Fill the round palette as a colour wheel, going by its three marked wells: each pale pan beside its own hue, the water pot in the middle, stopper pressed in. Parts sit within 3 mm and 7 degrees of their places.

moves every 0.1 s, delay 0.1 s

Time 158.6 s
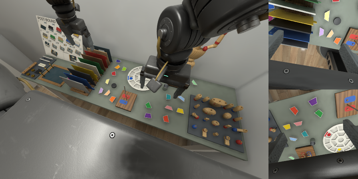C559 R521579294500600500406500535110e581493287 L432584365500600500594500465110e395491319 E520559

hold
E490499
E466496
E432491
E400487
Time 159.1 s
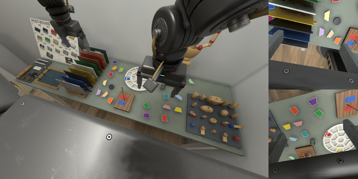C558 R516579296500600500404500529110e577493293 L423584360500600500596500471110e389491312 E517558

E377485
E372484
E385486
E414489
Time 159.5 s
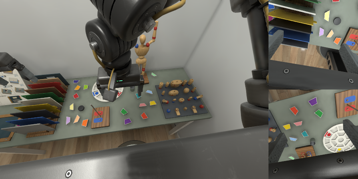C555 R484581296500600500402500481110e539495321 L371585309500600500598500519110e364492250 E489555

hold
hold
hold
hold
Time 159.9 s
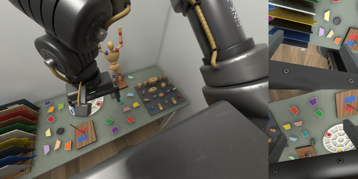C553 R470581290500600500409500459110e517495328 L357586277500600500591500541110e363492219 E475553

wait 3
B500500501
B500500505
B500500512
B500500520
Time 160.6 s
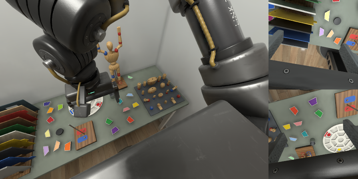C553 R470581290500600500409500458110e517495328 L356586277500600500591500541110e363492218 E475553

B500500527
L499500498 B500500534
B500500541
B500500547
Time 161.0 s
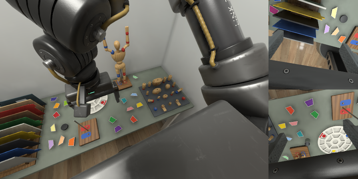C553 R469581290500600500409500458110e517495328 L356586277500600500591500541110e363492218 E475553

B500500554
B500500559
R499500499 L500500499 B500500565
B500500569
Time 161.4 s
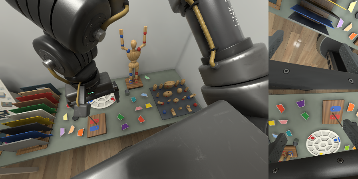C553 R469581290500600500409500458110e517495328 L356586276500600500591500541110e363492217 E475553

B500500574
B500500578
B500500582
L500499499 B500500584
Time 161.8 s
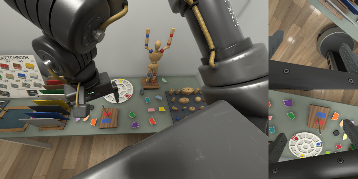C553 R469581290500600500409500458110e516495328 L356586276500600500591500541110e363493217 E475553

B500500586
B500500588
B500500588
B500500588
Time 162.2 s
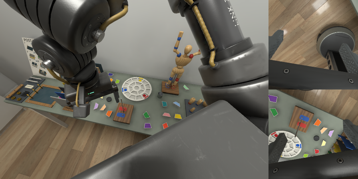C553 R469581290500600500409500458110e517495328 L356586276500600500591500541110e363492217 E475553

B500500589
B500500588
B500500587
B500500584
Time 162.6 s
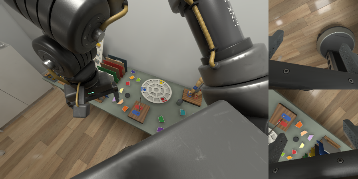C553 R469581290500600500409500458110e517495328 L356586276500600500591500541110e363493217 E475553

B500500582
B500500578
L501500500 B500500575
B500500570
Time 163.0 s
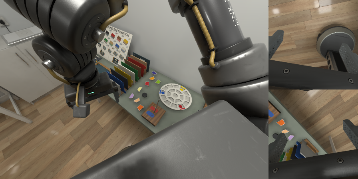C553 R469581290500600500409500458110e517495328 L356586276500600500591500541110e363493217 E475553

B500500564
B500500560
L501499501 B500500554
B500500547
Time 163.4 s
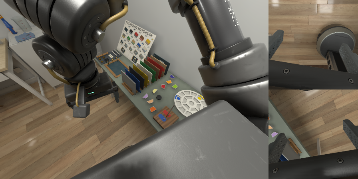C553 R469581290500600500409500458110e517495328 L356586276500600500591500541110e363493217 E475553

B500500541
L501500501 B500500535
B500500528
R501500500 B500500520
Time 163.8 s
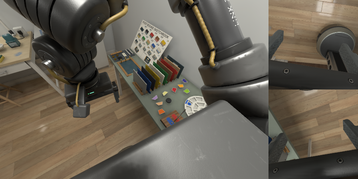C553 R469581290500600500409500458110e517495328 L356586276500600500591500541110e363492218 E475553

B500500513
R502500501 L501500502
B505500501
B515500499
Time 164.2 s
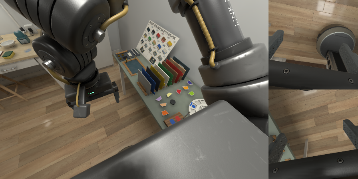C553 R469581290500600500409500458110e517495328 L356586277500600500591500541110e363493218 E475553

L500500501 B528500499
B540500500
B550500500
B558500500
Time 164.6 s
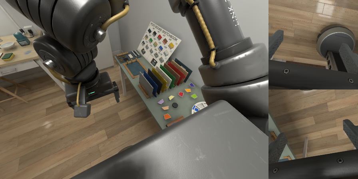C553 R469581290500600500409500458110e516495329 L356585277500600501591500541110e363493219 E475553

B564500499
B569500500
B569500500
B567500500
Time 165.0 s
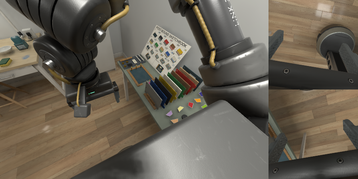C553 R469581290500600500409500458110e516495329 L356586277500600500591500541110e363493218 E475553

B563500500
B557500500
B550500500
B541500500
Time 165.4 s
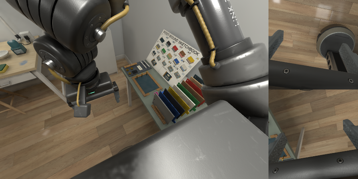C553 R470581290500600500409500458110e517495327 L357586276500600500591500541110e364492217 E475553

B529500500
R501499498 B516500500
B506500497
B500500490
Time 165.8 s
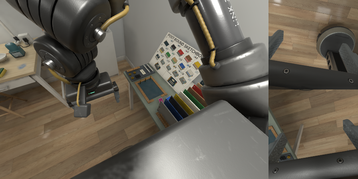C553 R470582290500600499409500458110e517495327 L357586276500600500591500541110e364492217 E475553

B499500477
L501500502 B499500464
B500500451
R501501503 L501500504 B500500441
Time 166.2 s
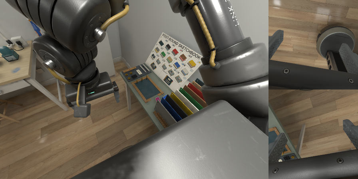C553 R470581290500600500409500458110e517495329 L357586277500600500591500541110e363493219 E475553

B501500434
B500500427
L501499500 B500500422
B500500419
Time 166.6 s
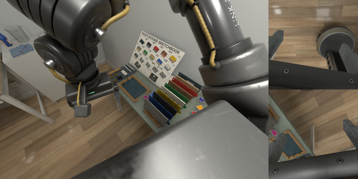C553 R470581290500600500409500458110e517495328 L357586277500600500591500541110e364492218 E475553

B500500420
B500500421
R501499499 B500500425
R501499499 B500500431
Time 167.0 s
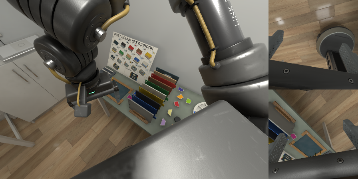C553 R470581290500600500409500458110e520495327 L357586277500600500591500541110e364492222 E475553

B500500440
L500500499 B500500451
B500500462
R499500499 L499500498 B500500474
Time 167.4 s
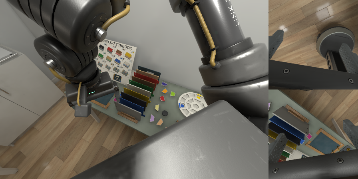C553 R470581290500600500409500458110e517495328 L357586277500600500591500541110e363492218 E475553

B500500486
R499500499 L499500498
hold
hold
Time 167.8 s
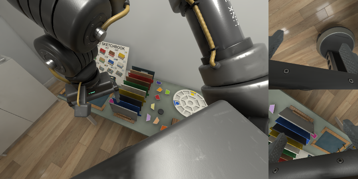C553 R470581290500600500409500458110e517495328 L357586277500600500591500541110e363492218 E475553

hold
hold
R498506507501507500460
R495513515501516500460
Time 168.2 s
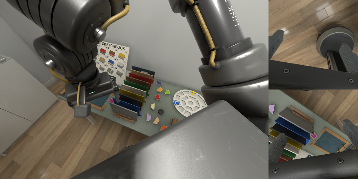C553 R470581290500600500409500458110e517495328 L357586277500600500591500541110e363492218 E475553

R491522526502526500460
R488528534502534501460e496512507
R486535540503541501467e493515506
R486537543504545500500
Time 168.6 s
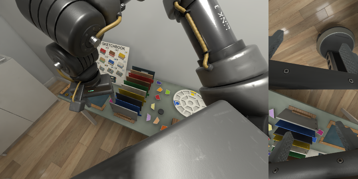C553 R467589299501600502401501487076e515500331 L357586277500600500591500541110e363492218 E475553

R486539545504547499500
R485538546504547499500
R485539546504547499500e484531508
R486539545504546498500e482526502
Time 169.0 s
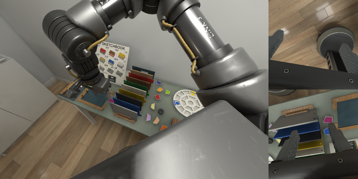C553 R461603315504600505411501545057e511510335 L357585277500600500591500541110e364492218 E475553

R489541544503546498500e483530503
R492542543503545498500
R498545541502544498500
R504548540502542497500
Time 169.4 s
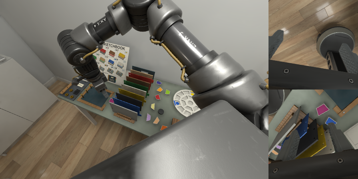C553 R457618332511599505452501588057e505522336 L357586277500600500591500541110e364492218 E475553

R512552538501539497500
R516553535501536497500
R518550531500531498500
R517544525500526499500
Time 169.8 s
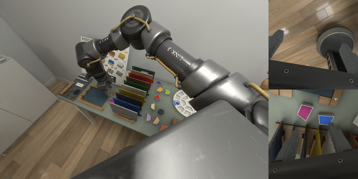C553 R460637346516599499502501600057e503540340 L357586277500600500591500541110e363492218 E475553

R512534518500518500500
R508524510501510499500
R503513504501504500500
hold
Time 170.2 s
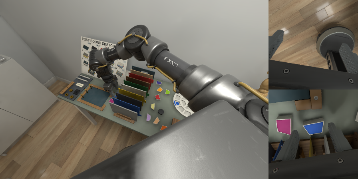C553 R465651354517598494529501596057e505552342 L356586277500600500591500541110e363492218 E475553

hold
R500499500500500500500
hold
hold
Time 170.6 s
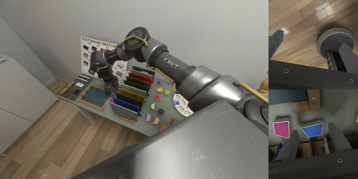C553 R466652354517598495530500595057e505553342 L357586277500600500591500541110e363492218 E475553

R500507499
R500514499500499500500
R500515499
R500510500500499500485
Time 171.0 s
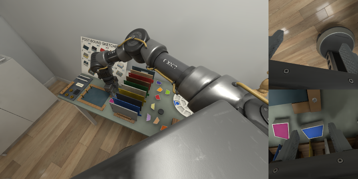C553 R466655354517598495530500596057e505555342 L357586277500600500591500541110e363492218 E475553

R500505500500500500500
hold
hold
R500498500
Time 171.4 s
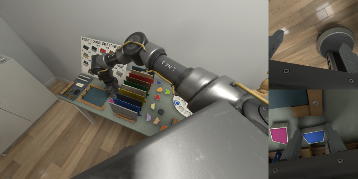C553 R465657354517598495529500596045e504557341 L357586277500600500591500541110e363492218 E475553

R500491500500500500496
R500480502
R499467508
R497456515
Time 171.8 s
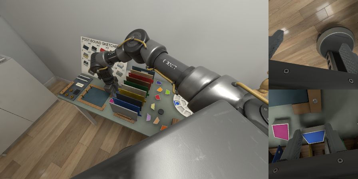C553 R465653354517598495529500596045e505555341 L357586277500600500591500541110e363492218 E475553

R496446523
R498440528
R513441522500499500500
R530446511500498500500e531448509
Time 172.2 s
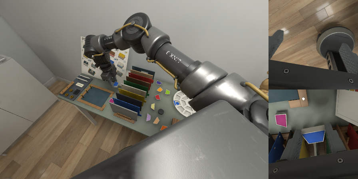C553 R465632363517598495529500596045e504542341 L357586277500600500591500541110e364492218 E475553

R545450501500497500500
R553453495500497500500
R557456492499497500500e560454509
R559462491499496499500e559456503
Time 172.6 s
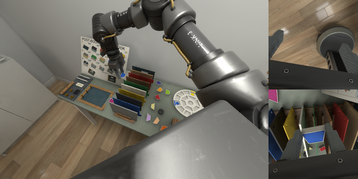C553 R481614364516599496525499597045e520523345 L356586277500600500591500541110e363492218 E475553

R562480486499496499500e561469503
R565501482500495499500
R567520479499495499500
R566527479499495500500
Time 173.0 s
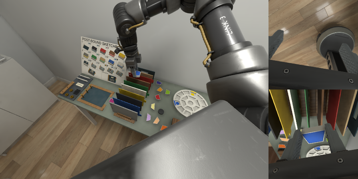C553 R505608358517598497519499598045e544511347 L357586277500600500591500541110e363492218 E475553

R565531478499495500500e559521508
R564531478500495500500
R564530477500495500500
R563530477500495500500
